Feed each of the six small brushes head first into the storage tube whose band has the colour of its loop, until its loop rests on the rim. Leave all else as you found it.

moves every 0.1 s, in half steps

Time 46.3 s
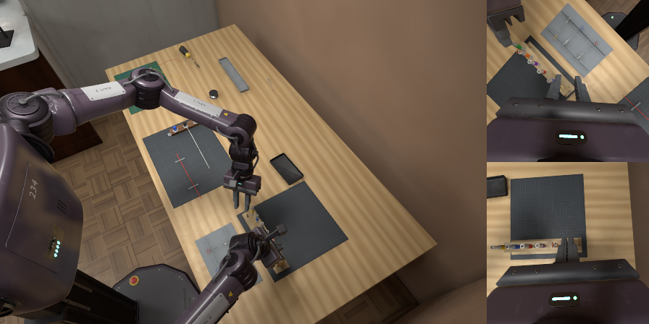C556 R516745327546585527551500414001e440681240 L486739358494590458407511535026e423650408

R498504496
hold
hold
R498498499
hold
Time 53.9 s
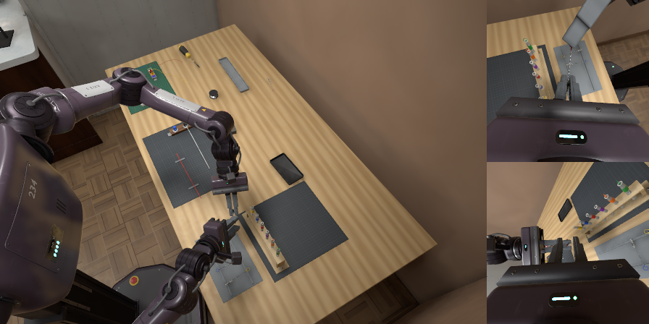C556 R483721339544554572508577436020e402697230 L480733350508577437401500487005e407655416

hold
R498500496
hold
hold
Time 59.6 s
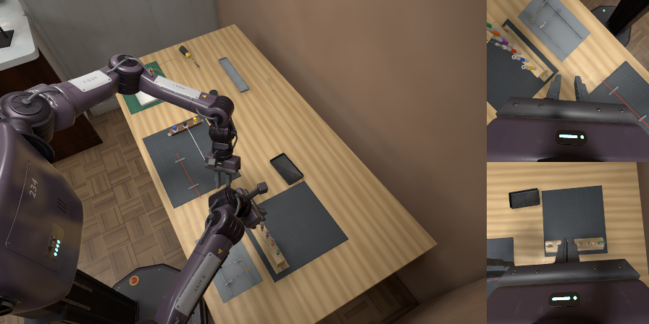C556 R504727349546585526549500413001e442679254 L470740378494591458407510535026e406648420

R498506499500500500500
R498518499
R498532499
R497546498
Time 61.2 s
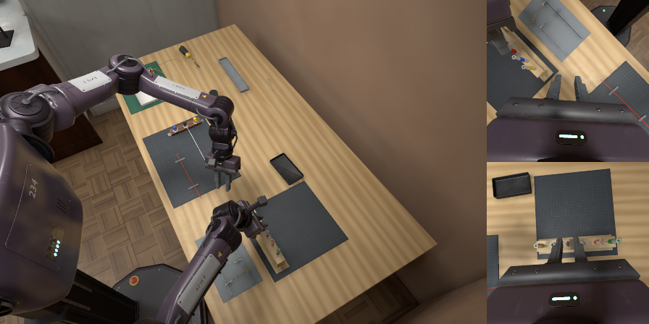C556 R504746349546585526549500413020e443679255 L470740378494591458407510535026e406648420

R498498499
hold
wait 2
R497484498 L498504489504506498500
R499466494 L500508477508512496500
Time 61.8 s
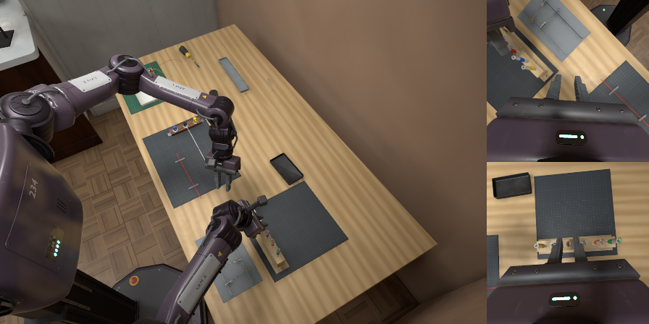C556 R504745349546585526549500413020e443679255 L470740377494591459408511537026e407648420

R506444485 L503516460512520494500
R516430469 L508526443514526491500e545508471
R533434447 L510532430514528491500e549514462
R547448428 L511534423516528492500e552522451
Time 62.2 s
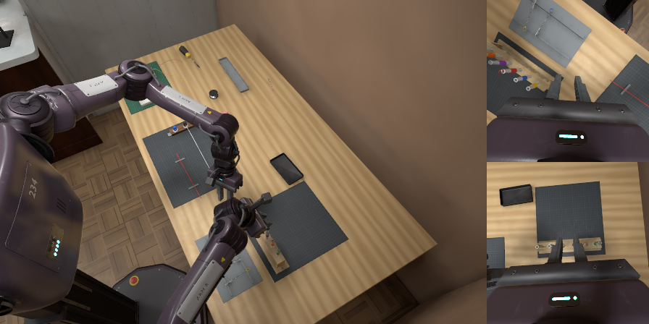C556 R508732343546585526549500413020e443679249 L472746366493595469417511554026e414650414

R553468417 L509538419516528492500e554524445
R555486414 L510538420516526492500
R555494414e513484457 L509538422516528492500
R554496415 L509538422514528491500
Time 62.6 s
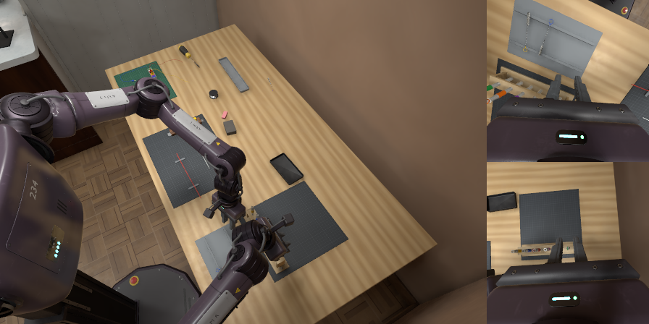C556 R520728324546585526549500413020e445677239 L474755348493598483431508572026e426655401

R550498420 L509538419514528491500
R541500433 L509536422514528491500
R528498453 L509532429514526491500
R516498472 L505528441514524491500
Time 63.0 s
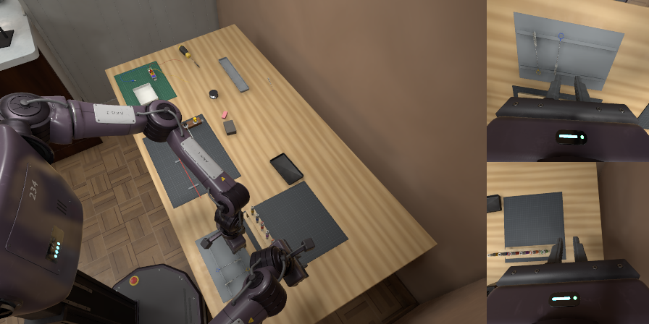C556 R530728310546585526549500413020e446675232 L477763331497600495448503585026e434659384

R506498489 L503518460510518493500
L503510477506510495500
R496498502 L500504490
L498500499500502500500
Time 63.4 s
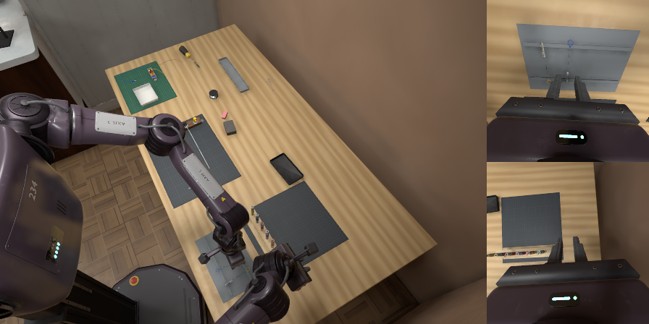C556 R531728308546585526549500413020e446674232 L478766325500600500456500590026e437661375

hold
hold
L497498500
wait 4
R498498503 L498500503
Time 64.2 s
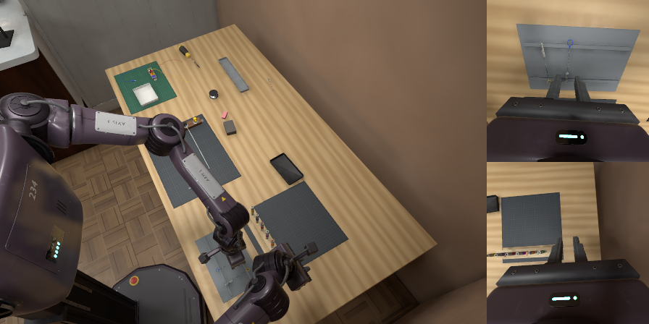C556 R531728308546585526549500413020e446674232 L478766325500600500457500590026e437661375

hold
hold
hold
L498506503
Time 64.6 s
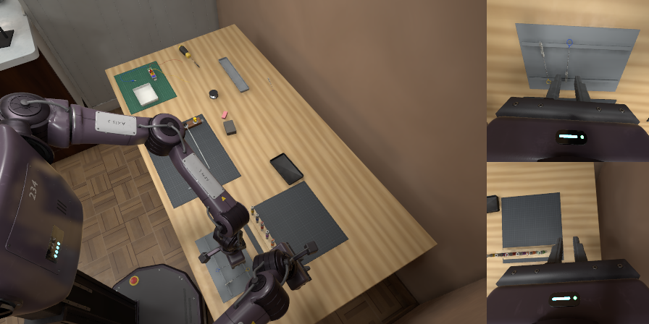C556 R531728309546585526549500413020e446674232 L478767325500600500457500590026e437661376

L500516503500502500500
L500526503
L500530503
L499528502
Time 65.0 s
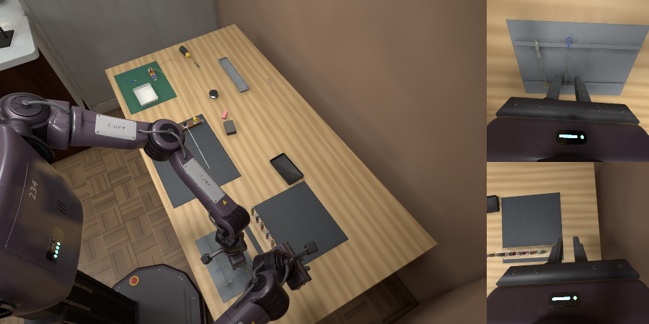C556 R531728309546585526549500413020e446674232 L478773326500600500457500590026e436663373

L497524500500502497480
L498516499
L497508500500500500500
L497502500
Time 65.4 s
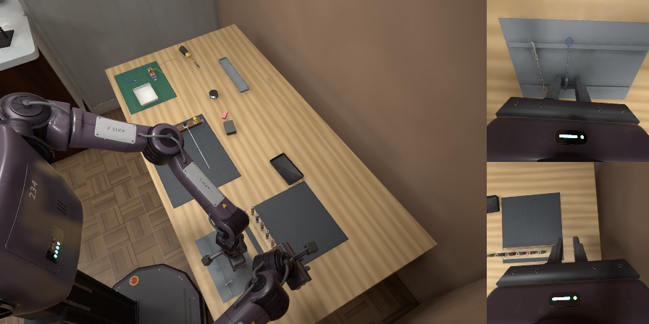C556 R531728309546585526549500413020e446674232 L478776326500600500458500591026e436665371

hold
hold
hold
hold
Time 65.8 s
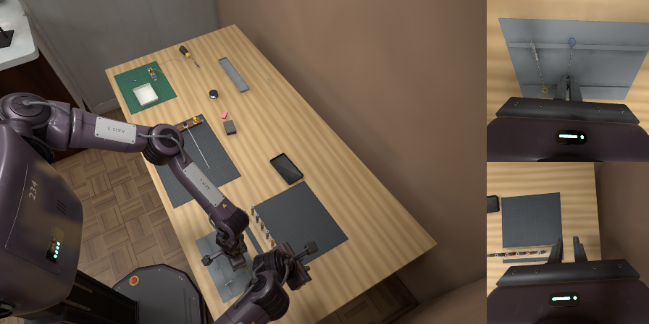C556 R531728309546585526549500413020e446674232 L478776326500600500458500591005e436665370

R492496504504502501500 L497492500
R487496508510504503500 L498482503500498500500
R475494513515506504500 L496464505496492502500
R466492519518508506500 L497448508492486504500
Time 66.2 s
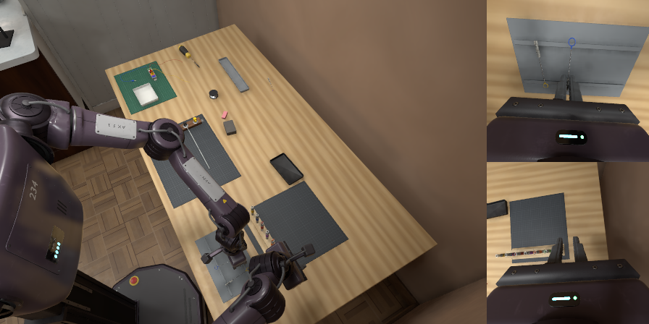C556 R527727311545583531545509411020e444676231 L478771326499600498454501589005e436663374

R456490525520508507500 L496440515488478506500
R453490529521508506500 L495440524486472509500
R453490529521508506500 L494446528483468510500
R453490529521508508500 L495454529483468510500
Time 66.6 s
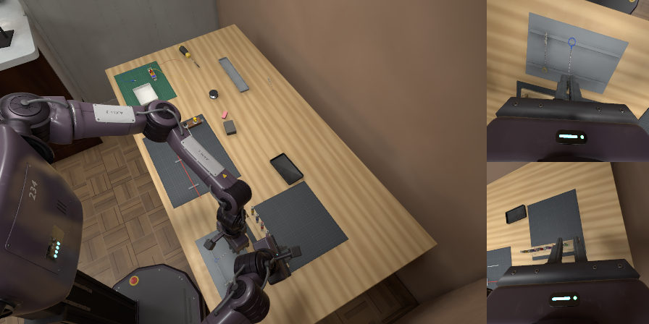C556 R517725317543580542539525411020e438681229 L478759331495599486436508576005e433659387

R451490528521508508500e476516495 L494462531482468511500
R452490527521508506500 L496468532482468511500
R452490527521508506500 L496470532483468510500
R451490528520508507500 L494470531483468510500
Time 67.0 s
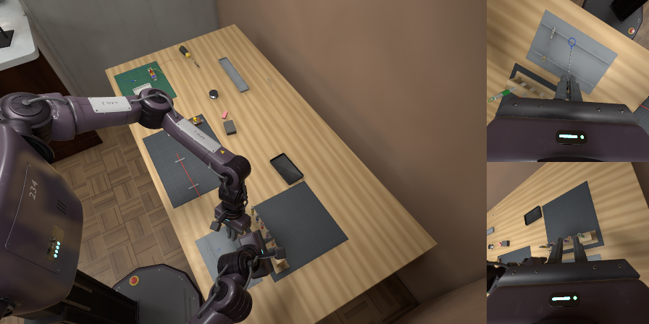C556 R507723323542575551531541414020e431685227 L477752339493596472418511557005e427658397

R451490528520508507500 L494468531483468510500
R451490528521508506500 L494468531483468510500
R454490528521510506500 L494470531483468510500
R452492527521510506500 L495470529484468508500
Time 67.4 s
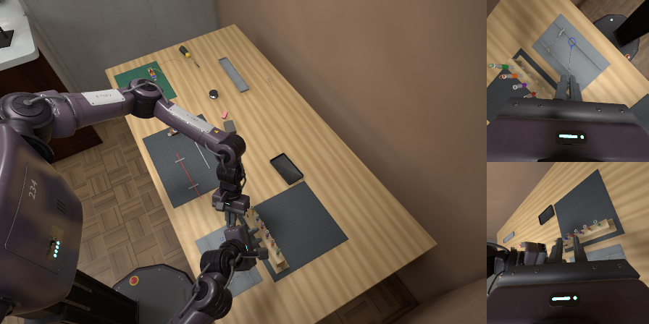C556 R498721329542569558524554419020e423690227 L477746345495591459407511536005e419658407

R451492528521508506500 L495470529484468508500
R452490527521508506500 L497468530483468510500
R452490527522508507500 L495468529483470510500e468488529
R452490527522508507500 L495470529483470510500
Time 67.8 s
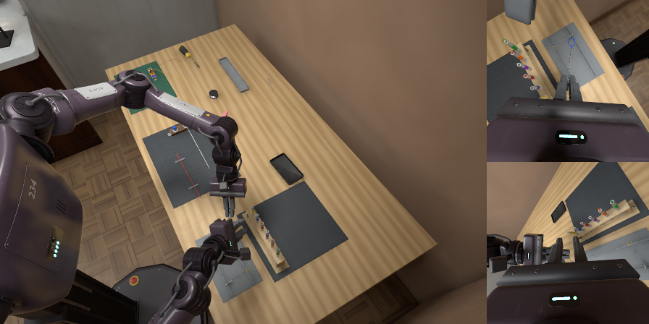C556 R487719336543560567515569429020e414693226 L476738353501584446401506509005e411656414

R457492523520508507500 L495472526483470510500
R463492519518508506500 L496476522484470508500
R475494513513506502500 L498482513489478504500
R485496506509502502500e494500498 L497490508493488502500
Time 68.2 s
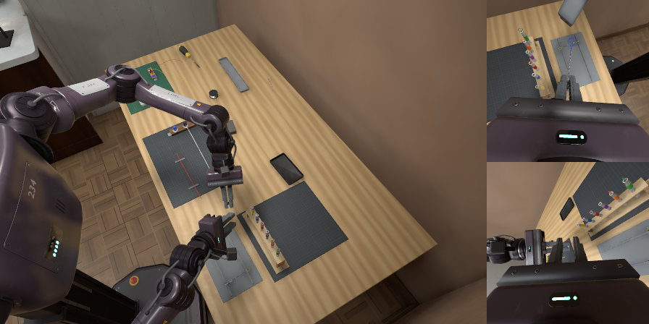C556 R480718340544554571509576436020e406695226 L476734357507579439401501490005e403655419

R492498501 L499494502496494502500
L501498498
hold
hold
hold
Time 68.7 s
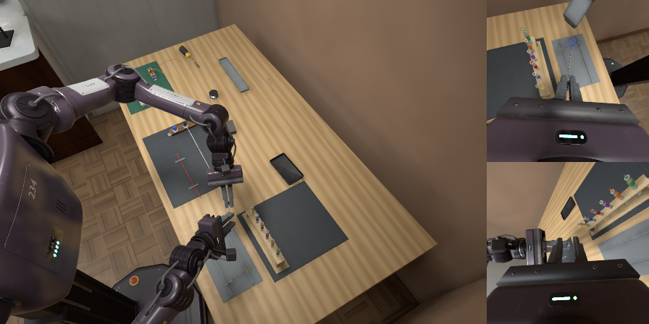C556 R480718341544553572508578438020e406695226 L476734358508578438401500487005e402655419

hold
hold
R498500496 L498498496
R499500494 L499498494
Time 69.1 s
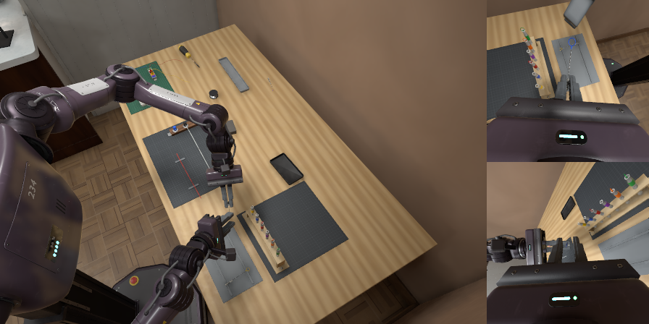C556 R479718341544553572508578438020e406695225 L476734357508578438401500487005e402655419

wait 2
L497498498
hold
R496502505
R496506512
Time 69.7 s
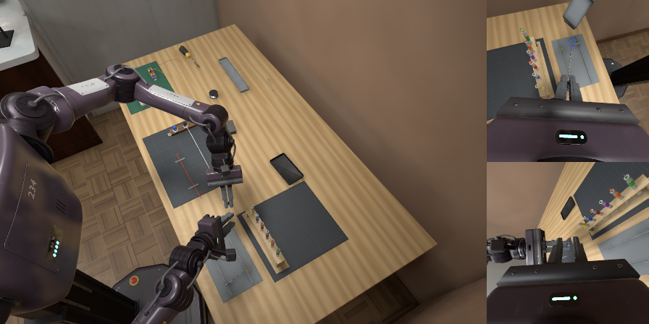C556 R479719341544553572508578438020e406695226 L476733357508578438401500487005e402655419

R497510518500502500500
R496512519500502500480
R495510514
R497506508
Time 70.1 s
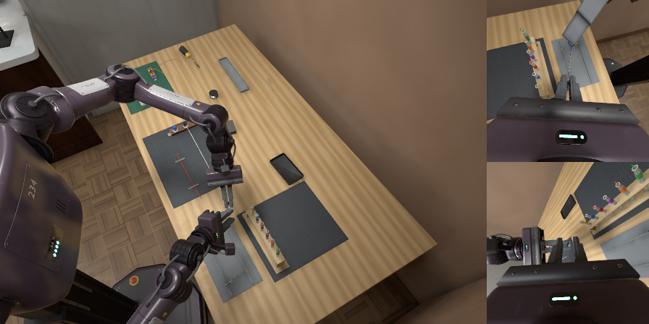C556 R479721345544554572508578437020e406696229 L476734357508578438401500487005e402655419

hold
hold
R498498496498500499500
hold
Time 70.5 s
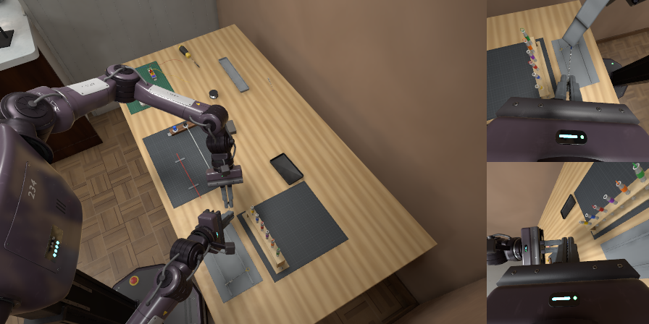C556 R479721346544554572508577437001e406696230 L476733357508578438401500487005e402655419

hold
R498500499 L498498499500500500521
hold
hold
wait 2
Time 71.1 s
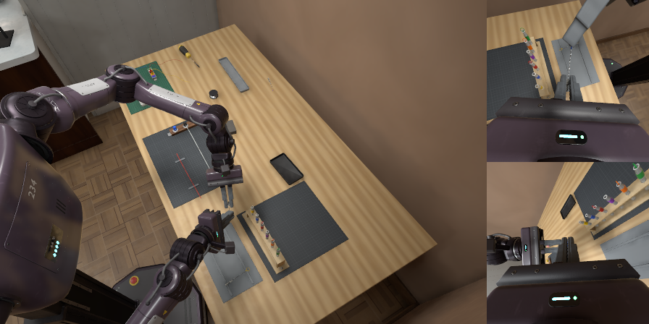C556 R479722346544554572508577437001e406696230 L476734357508578438401500487013e402655419

hold
hold
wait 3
L497498500
L495494506
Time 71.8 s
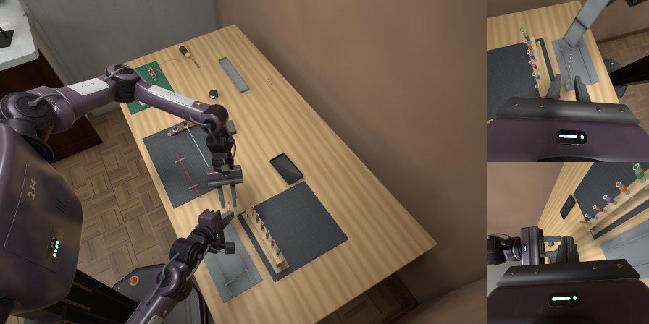C556 R479722346544554572508577437001e406696230 L476733357508578438401500487026e402655419

R500498497 L494492515500498500500
R506498499496494499500 L485494539502492501500
R517500500490488497500 L476498562504484505500
R536502499484482495500 L472506569504476511500
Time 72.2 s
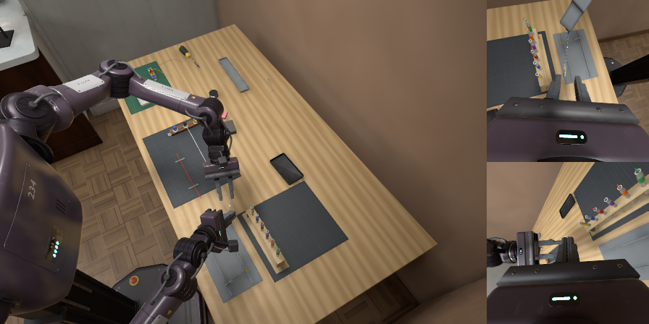C556 R481722346542556571512574434001e410695231 L473733366511579439402498481026e396652423

R551504499479476492500 L473514565506470512500
R566506499476474492500 L474522558508466513500
R574506498478474493500 L477524547508464513500
R568504499478474493500 L479522537508466513500
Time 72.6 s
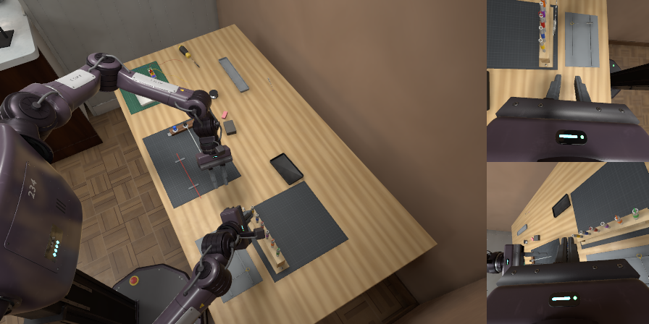C556 R495723346532566568529561427001e426690238 L468737380517583447410490457026e388649426

R557504498478478493500 L484516528506468512500
R538502499484484495500 L488508519504476508500
R521500498490490497500 L492504511504486505500
R508498496496494499500 L495500504
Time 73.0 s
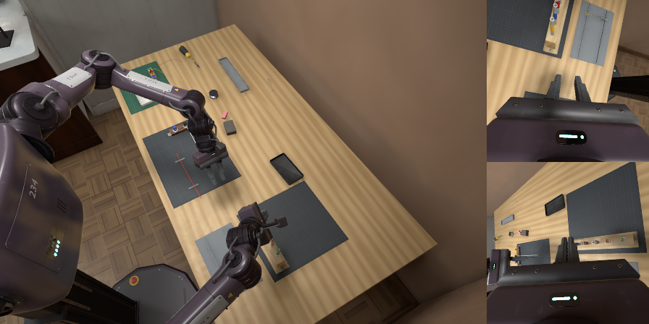C556 R505724347526573563541551424001e437684244 L466740385520586453421486441026e384648427

L497500498502498501500
R500498497
hold
hold
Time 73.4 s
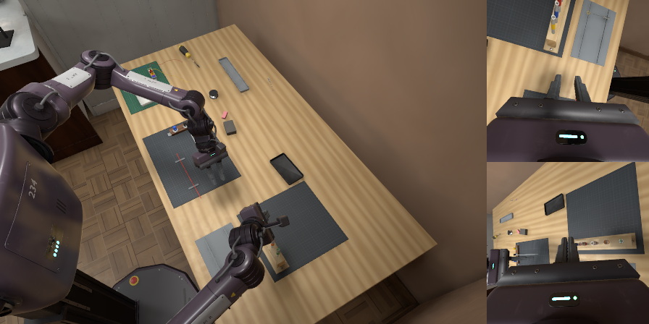C556 R505724347525573563542550424001e438683244 L466740385520586454421486440026e384648427

hold
hold
R497506498
R497514498
R497514498498500499500
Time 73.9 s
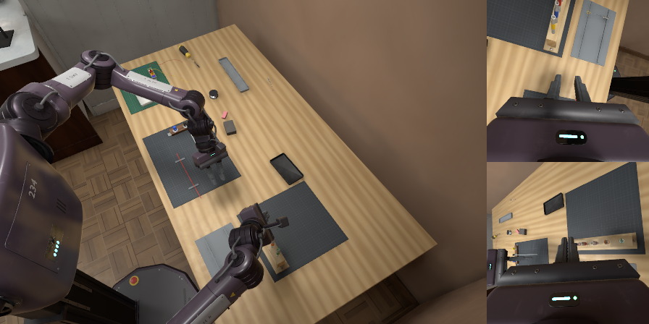C556 R505727347526573563542550424001e437684244 L465740385520586454421486440026e384648427

R500510497
R501506496
R499500494498500499500
R493496502488500493500
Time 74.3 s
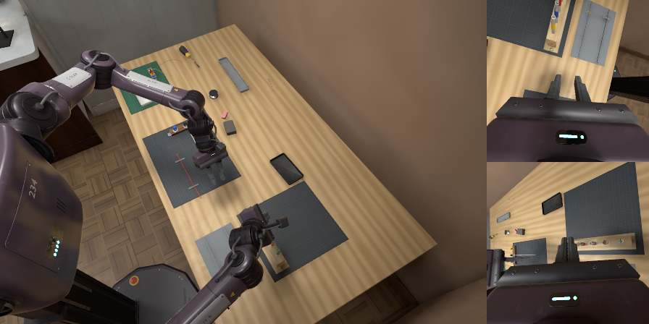C556 R505728347527574561542548423001e437684244 L466740385520586454421486440026e384648427

R489492512475500486500e518486519
R486490519470500483500e522482527
R486492519470500483500
R484494521470500483500
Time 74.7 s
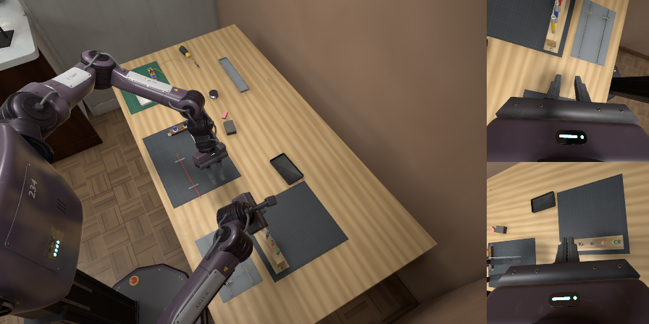C556 R503726351536582544547525415001e441681249 L465740385520586454421486440026e384648427

R484496521470500483500
R484498521472500484500
R484500521474500485500
R490498513483500490500
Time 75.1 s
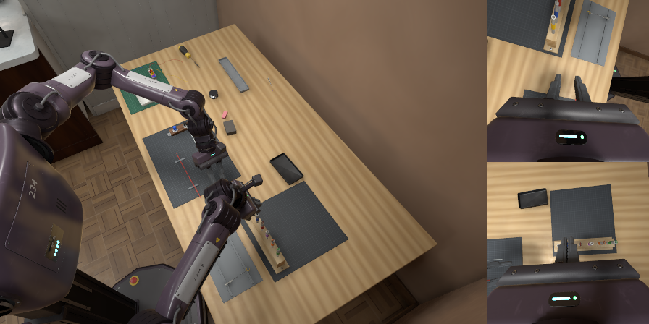C556 R500726356546585527549501413001e444677258 L466740385520586454421486440026e384648427

hold
hold
hold
hold
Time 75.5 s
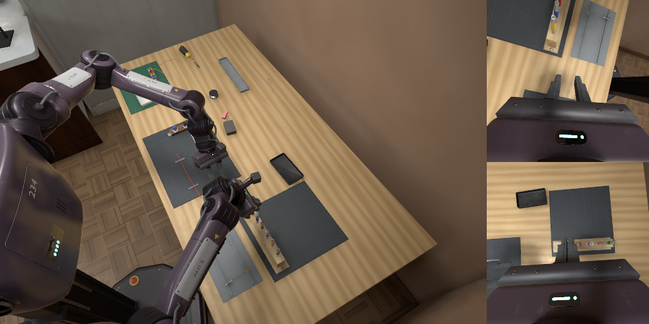C556 R500726356547584526549500413001e444677259 L466740385520586454421486440026e384648427

hold
R497506498
R497518498
R498534499
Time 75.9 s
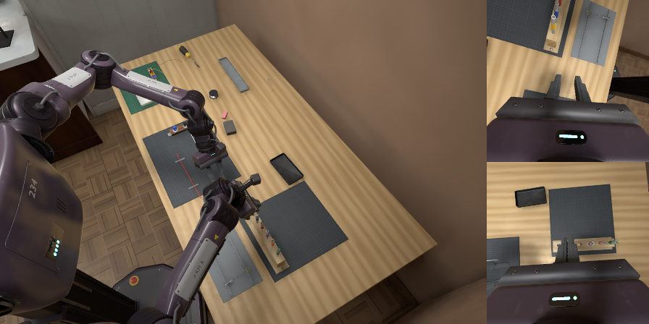C556 R500729357547585526549500413001e444677259 L465740385520586454421486440026e384648427

R498546499 L497498498
R497552498
R497552498500500500500
R498546499
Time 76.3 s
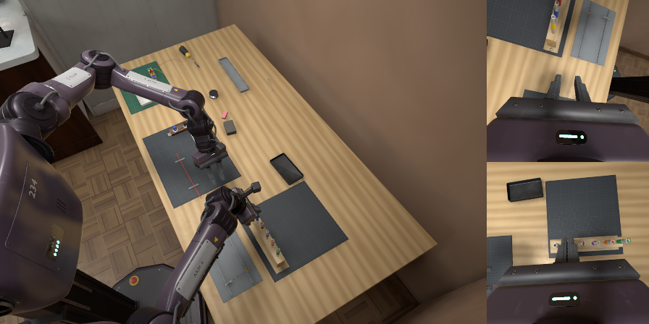C556 R500741357547585526549500413001e443677260 L465740385520586454421486440026e384648427

R500536497500500500519
R498524496e503494510
R495512496
hold
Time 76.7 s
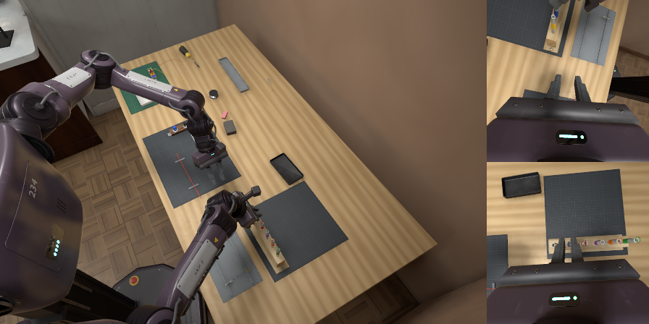C556 R500746357547585526549500413011e443676261 L465740385520586454421486440026e384648427

R498502496
hold
R498498499
hold
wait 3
